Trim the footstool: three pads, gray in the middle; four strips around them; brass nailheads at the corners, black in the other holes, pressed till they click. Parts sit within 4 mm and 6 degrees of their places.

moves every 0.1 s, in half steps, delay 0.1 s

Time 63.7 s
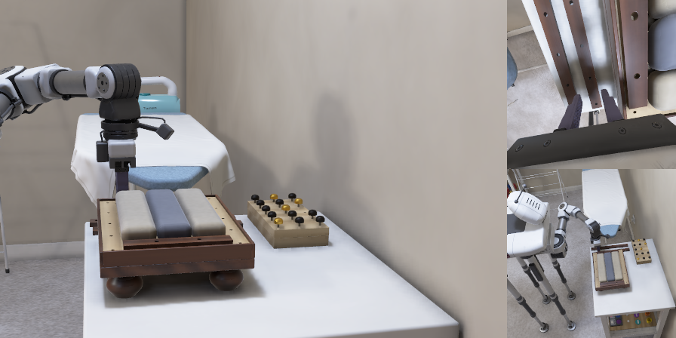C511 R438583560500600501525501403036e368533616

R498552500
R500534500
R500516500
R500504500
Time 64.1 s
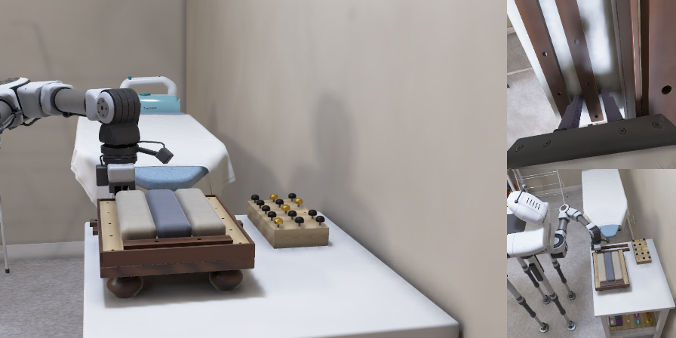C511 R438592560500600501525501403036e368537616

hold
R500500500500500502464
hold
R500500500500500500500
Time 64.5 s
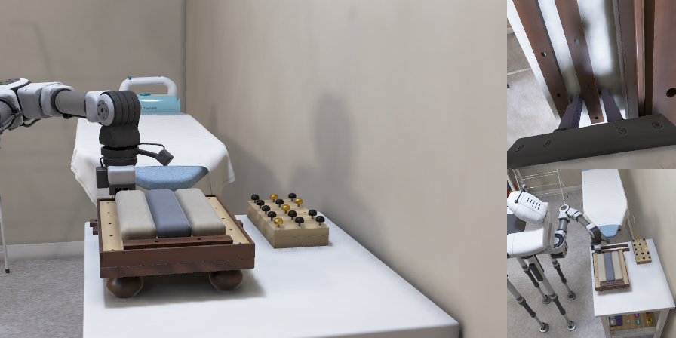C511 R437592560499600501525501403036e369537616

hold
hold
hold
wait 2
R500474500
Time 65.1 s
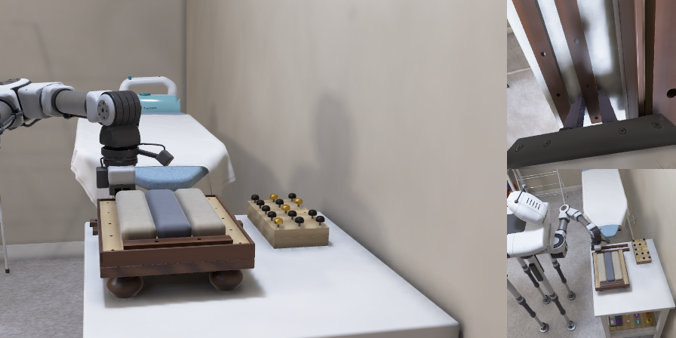C511 R437592560500600501525501403025e368537616

R500446500
R500428500
R502422498500498500500
R511420491500492500500
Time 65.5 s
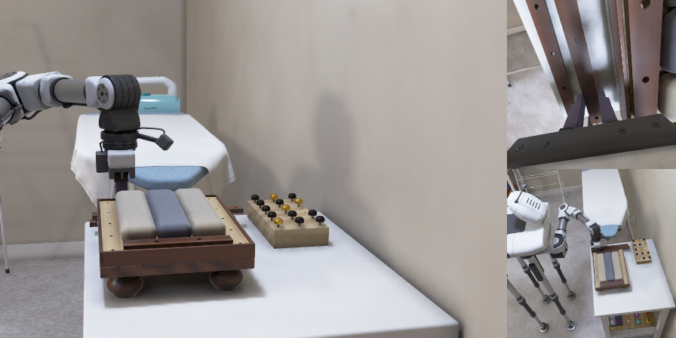C511 R437581560500600501525501403025e368531615

R520426480500484500500e530444487
R536438468498474500500e544434481
R547448457498466500500
R551460453500462500500e569448477
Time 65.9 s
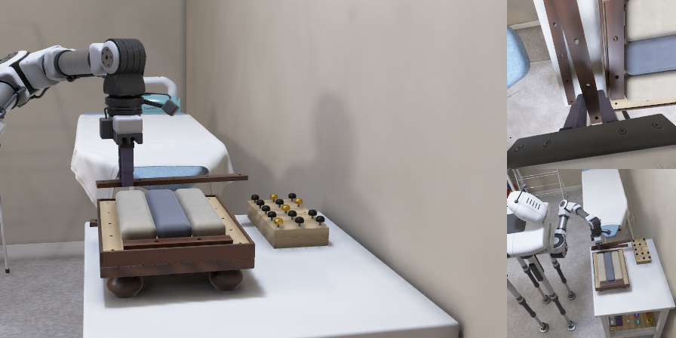C511 R443566555500600500539500408025e378518611

R551470453500462500500e578474482
R553480453498462500500e578488484
R553486453498462500500e580496483
R551490453500462498500e579498478
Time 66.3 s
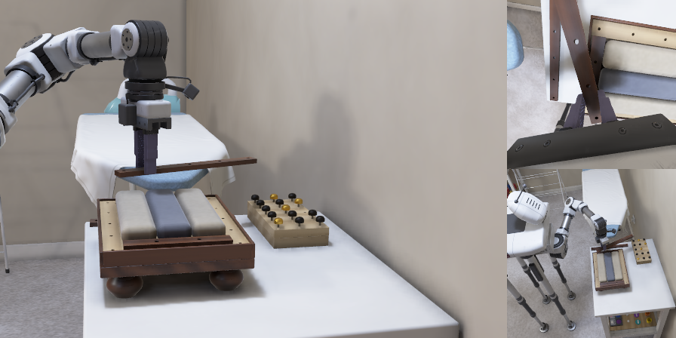C511 R455560545499600500564501423025e395513607

R551494455500462498500e577504478
R551498455500462500500e569494471
R551500453500462500500e570498469
R551502453500462498500e570508469
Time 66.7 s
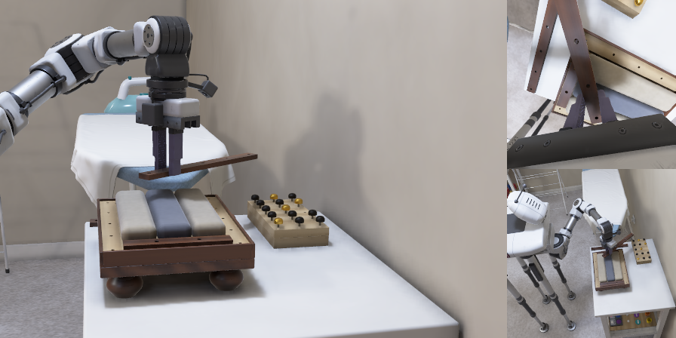C511 R466559535499600500583501444025e411513601

R551502453500462498500e564502467
R551504453500462500500e564508465
R551504453500462500500e562508462
R551506453500462500500e553498459
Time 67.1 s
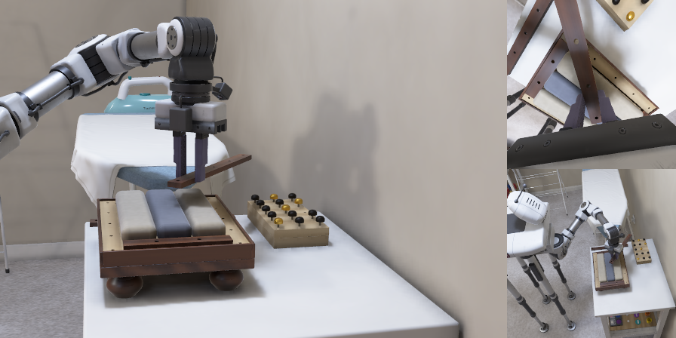C511 R477559525499600501595501469025e425515594

R551506455500462498500e547490455
R551506453500462498500e553510457
R551506453500462500500e555518456
R551506453500462500500
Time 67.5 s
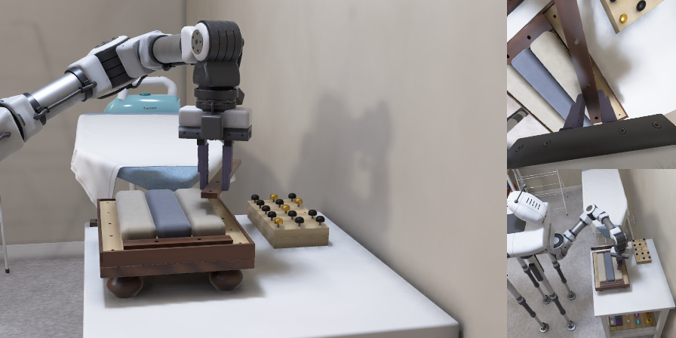C511 R488561515499600501600501498025e436516584

R549504455500464498500
R540504464500470498500
R531504475500478500500
R515502488
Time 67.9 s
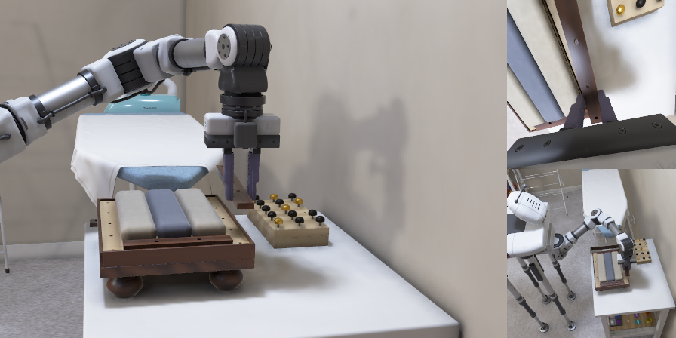C511 R498562507499600501598501522025e443515575

R505500494
R500498500500500498500
hold
hold
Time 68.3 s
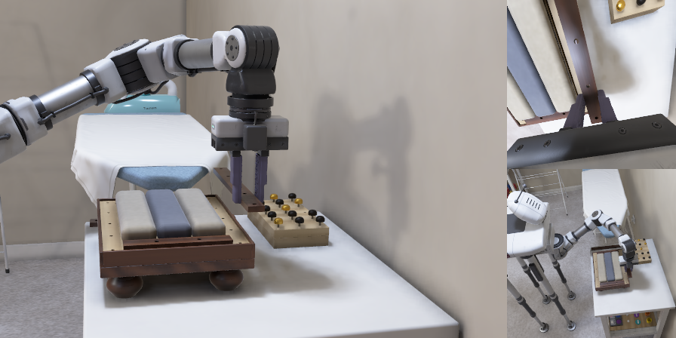C511 R499562506500600501597500525025e443515574

hold
hold
R497518494
R495536487
R494544483
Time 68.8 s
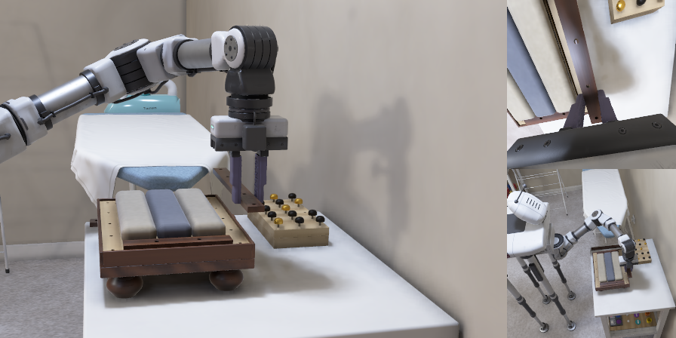C511 R498564505500600501597500525025e444516574

R494540485498500500500
R495530491
R498518498
R500508500
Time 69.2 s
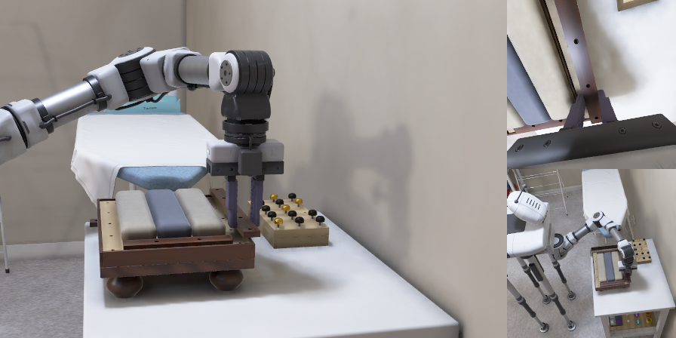C511 R498572502500600500597500525025e445519575

R500504500500500500510
R500502500498500500504
hold
hold
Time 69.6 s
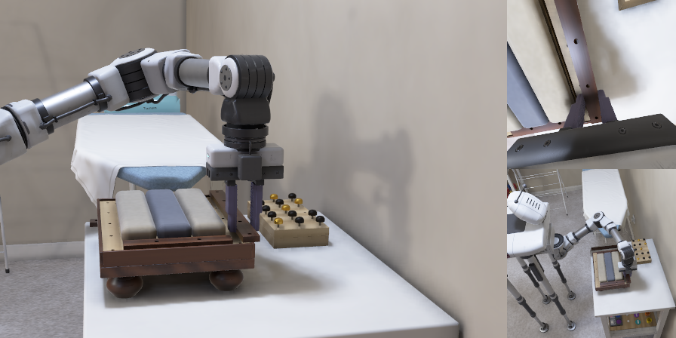C511 R497573502500600500597500525035e445519575

hold
hold
R500496500
R500484500
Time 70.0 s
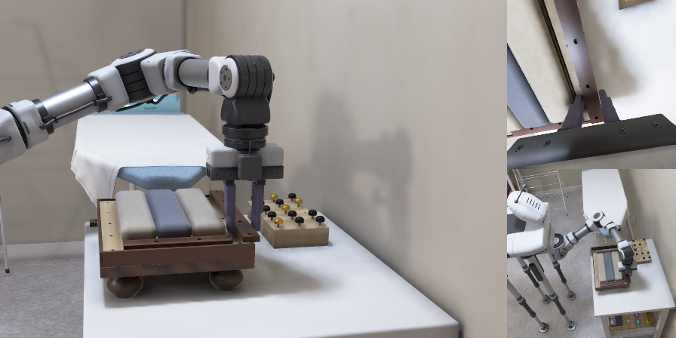C511 R497572502500600500597500525029e445519575

R502470504
R506466523
R509470549
R514482580
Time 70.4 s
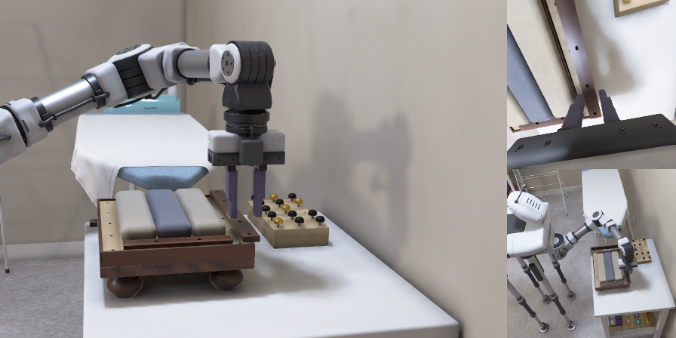C511 R498566507500600500597500525029e442517577

R518494598
R518508590
R513520566502498500500
R506532535
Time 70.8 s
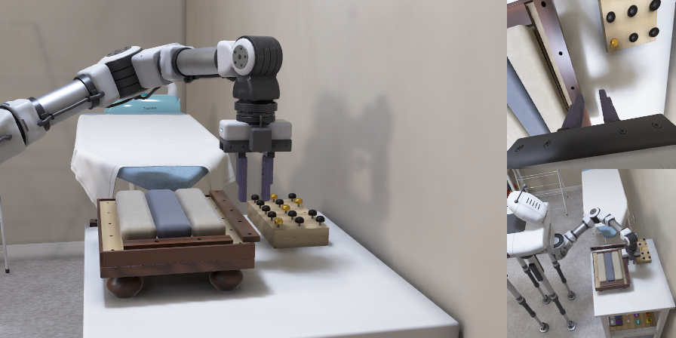C511 R502567525500600500597500525029e436519586

R501538510
R496526500
R492510497
R486500497
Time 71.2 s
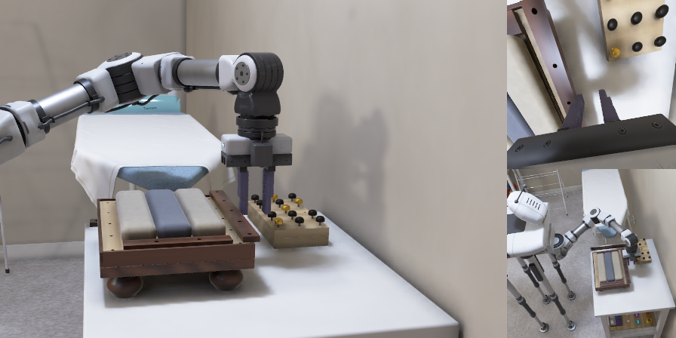C511 R501572527500600500597500526029e436521587

R482498496
R482500496
R485500494
R490500497
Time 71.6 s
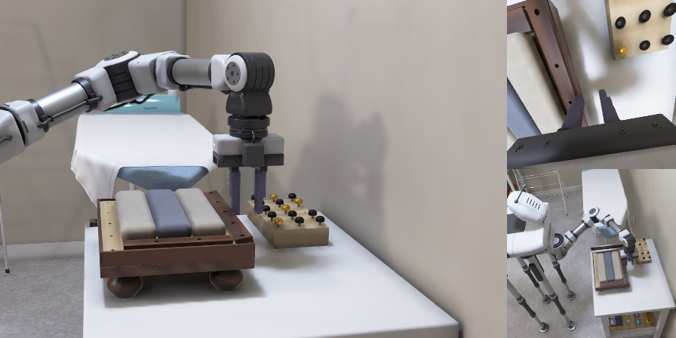C511 R497572526500600500597500526029e434521589

R494500499
hold
hold
hold
R502496500
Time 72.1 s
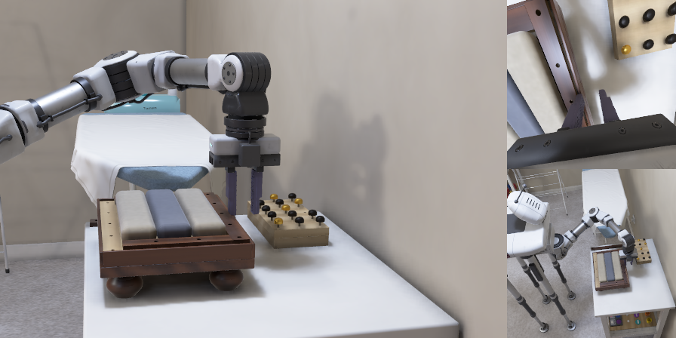C511 R497572526500600500597500526029e434520589

R504490502500502500507
R493470509500510500500
R478452518500518500500
R461444528500526500500
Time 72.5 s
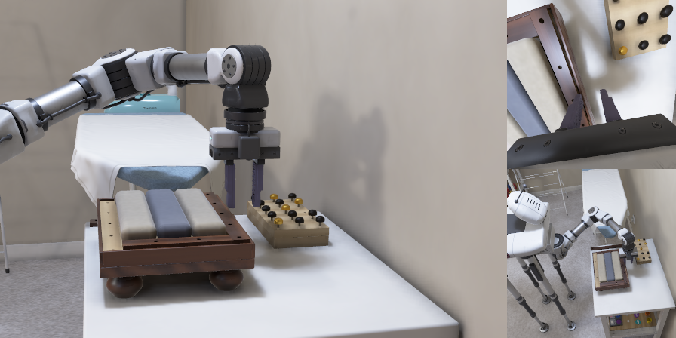C511 R495566527500600500598500519036e432518590

R452450535500534500500
R447460541500540500500
R445472540500540500500
R445484540500540502500
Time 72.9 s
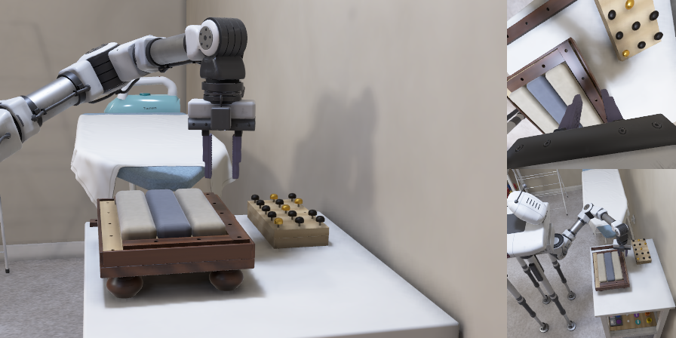C511 R484557535501600500600500492036e422518597

R445494540500538502500
R445500540500538500500
R447506541500540500500
R447510541502540500500e438506530
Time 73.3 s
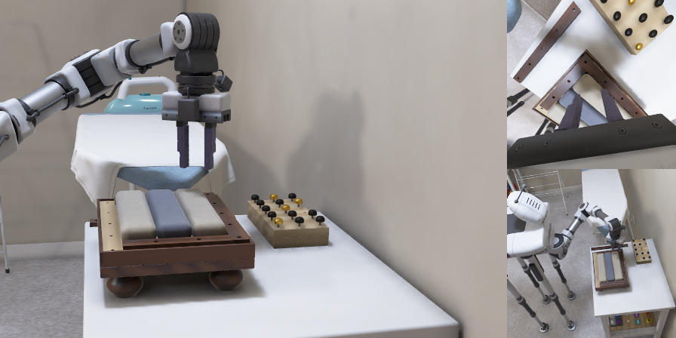C511 R472557544500600500593500463036e411523605

R447516541502538500500e433500527
R445518540502538500500e433508527
R445524540500540502500e429510525
R445530540500540502500e423506520
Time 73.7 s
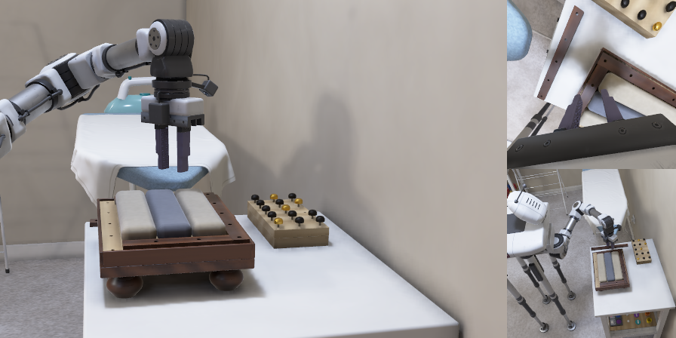C511 R461561552500600500578500438036e396524611

R446532538500538500500e418502515
R446536538500538500500e424520516
R447540541500540502500e424524514
R447542543502540502500e421518508
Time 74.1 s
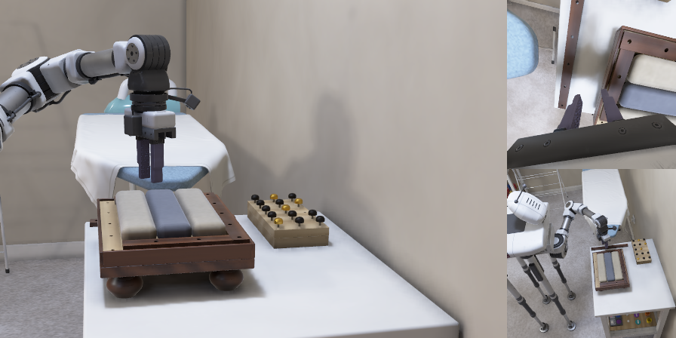C511 R449569561500600500557500418036e379528615

R445540540502540500500e421532508
R446538538500540500500e419538505
R450536539500538500500e418518495
R458532532502530500500e430510492
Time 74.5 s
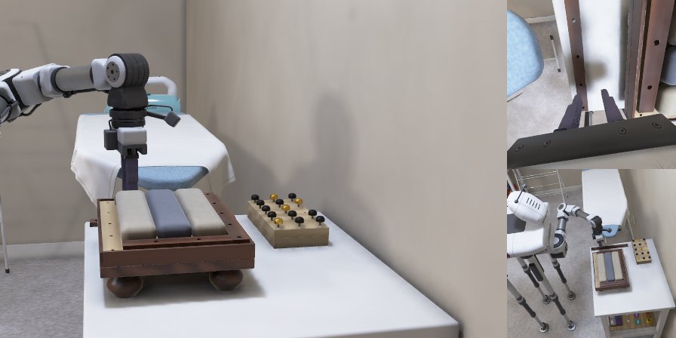C511 R437577569500600500531500405036e361533615

R469524523502522500500
R485514512500512502500
R493504505
hold
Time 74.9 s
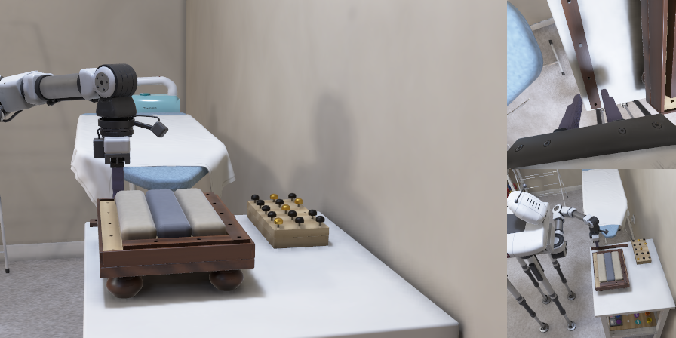C511 R433581572499600500521500402036e355536614

R500500500
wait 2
R500520500
R500540500
R500550498500500498500
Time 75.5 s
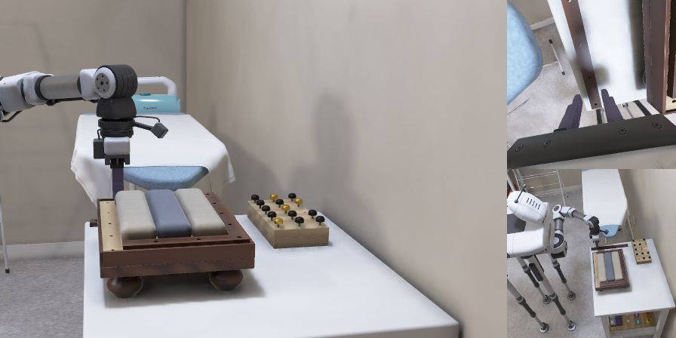C511 R433584572499600500521500402036e355538615

R502546498
R500532500
R500516500
hold
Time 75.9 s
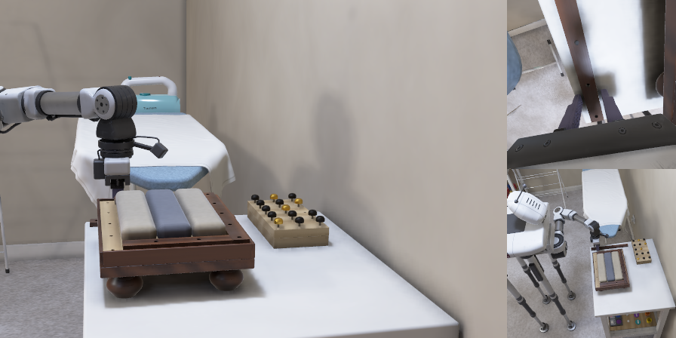C511 R433592572500600500521500402036e355542615

hold
R500500500500498500465
hold
hold
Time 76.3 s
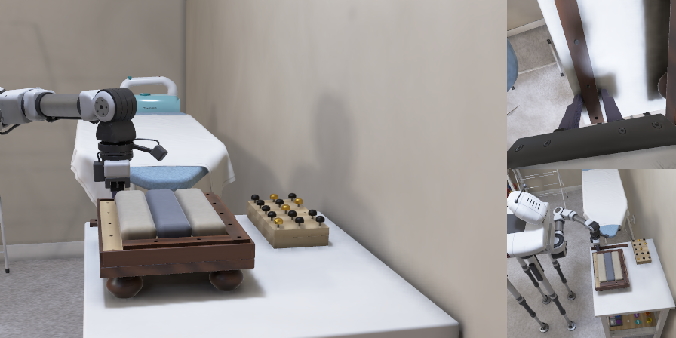C511 R433592572500600500522500402036e355542615

hold
hold
hold
hold
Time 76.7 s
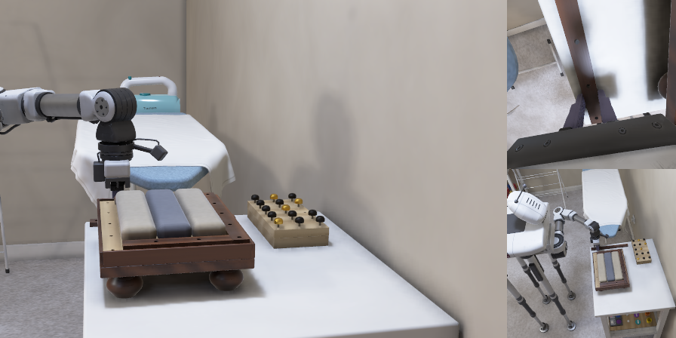C511 R433592572500600500522500402025e355542615

hold
R500474498
R501450494500498500500
R502434480500488500500
R502430464500480500500
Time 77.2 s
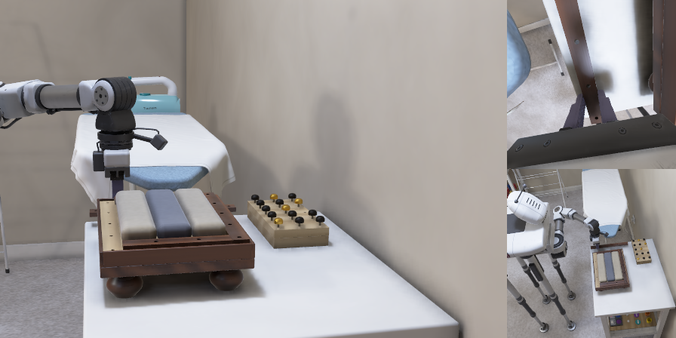C511 R433583570500600501526501403025e356537615

R504430448500472500500
R503434436498464500500e538426486
R504440430498460500500e536420482
R504448428498460500500e538426480
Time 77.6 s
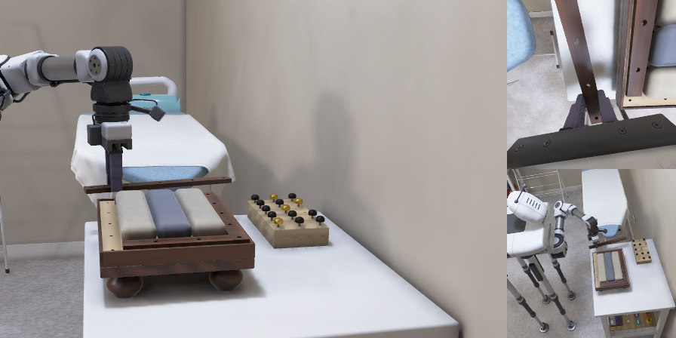C511 R434569558500600501549501413025e364521612

R506460428498462500500e554454488
R506468430498462500500e560466488
R506476430498460500500e565476491
R504482430498460500500e574484490
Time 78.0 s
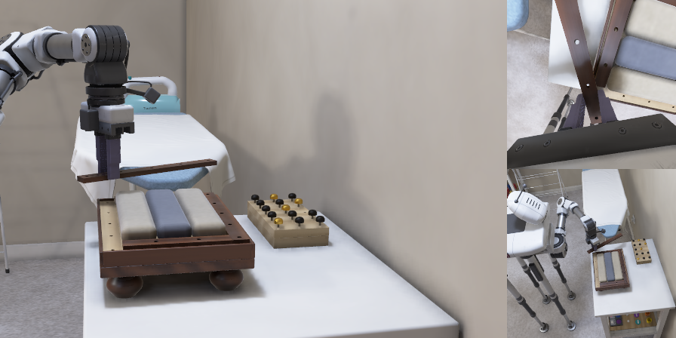C511 R435562543500600501572501430025e376512609

R504488430498460500500e579494490
R504492430498460500500e582494485
R504494430498460500500e583492479
R504496430500460502500e587492475
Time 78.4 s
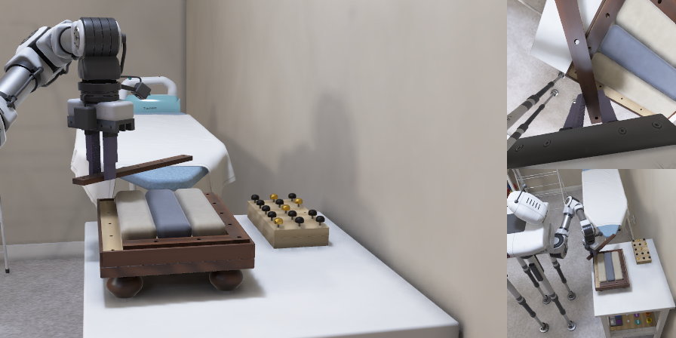C511 R436560528500600501589500454025e393510606

R506500430500460502500e590494469
R506502430498460500500e584496465
R504502430498460498500e581496460
R503502432500460500500e581498454
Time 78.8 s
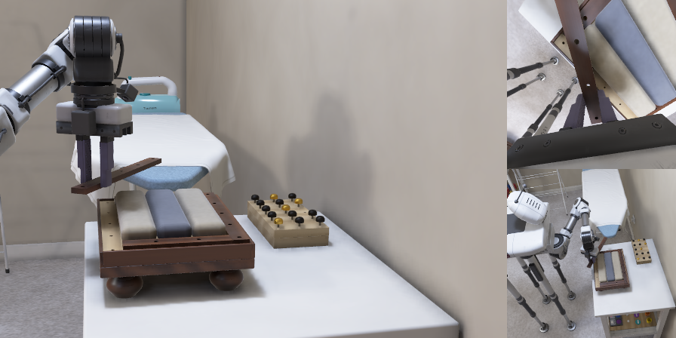C511 R437560513500600500598500482025e412509598

R504502430500460500500e582500450
R504504430500462500500e578500446
R503504432498462500500e574506444
R505504438498464500500e568512447
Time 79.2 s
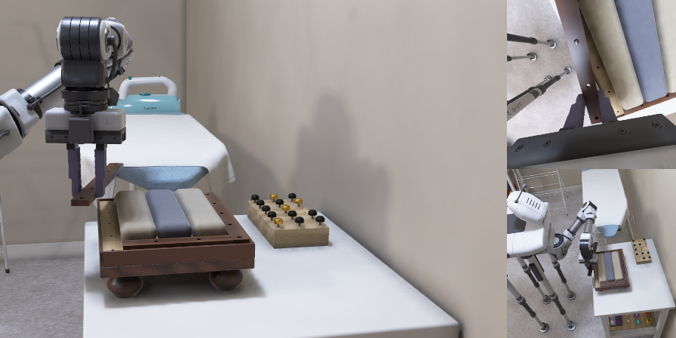C511 R438561498500600501599500511025e429509587

R503502454500474500500e551512457
R501502470500484500500e531508471
R500500486500492500500e513504487
R500500496500496500500
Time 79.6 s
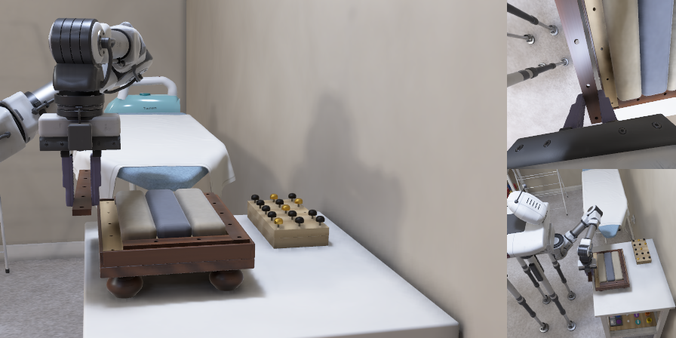C511 R439561491500600500597500525025e437510580

hold
hold
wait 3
R519518494e527534493
R535538490500498500500e541554488
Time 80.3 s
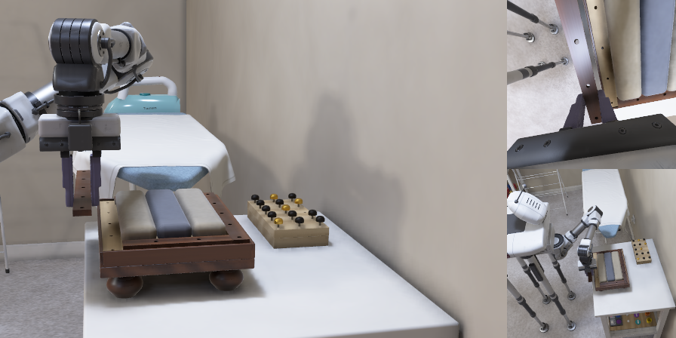C511 R439561491500600501597500525025e438513579

R535550490
R523546492
R510532497
R502518498
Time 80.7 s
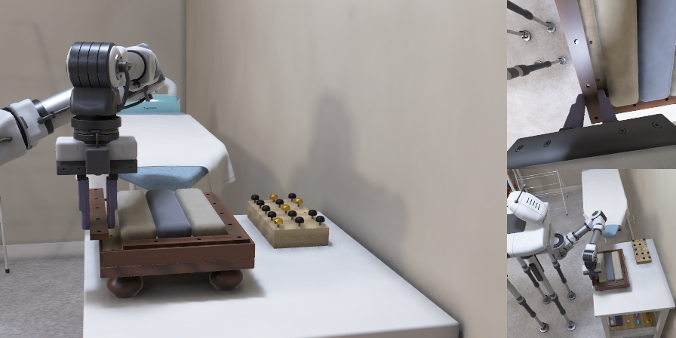C511 R445571489500600501597500526025e443519578

R500508500
R500504500500500500510
R500502500498500500504
hold
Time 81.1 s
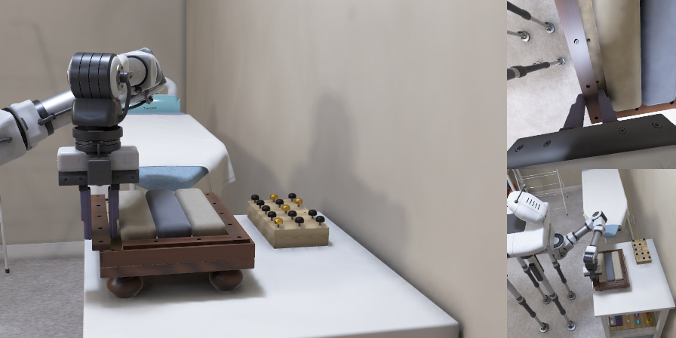C511 R446573489500600501597500526025e443520578

hold
hold
hold
R500496500
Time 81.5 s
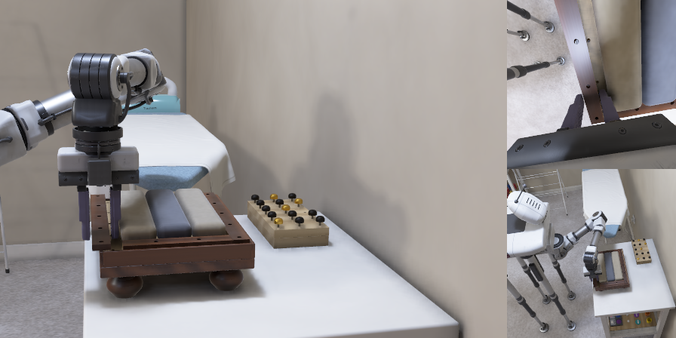C511 R445573489500600501597500526029e443520578

R500480500
R498464502
R486462519
R470472539
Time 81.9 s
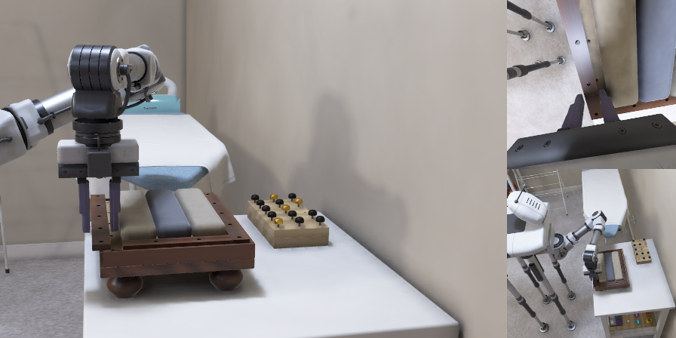C511 R445568489500600500597500526029e441518579

R451486565
R439498578
R444510570
R458522552
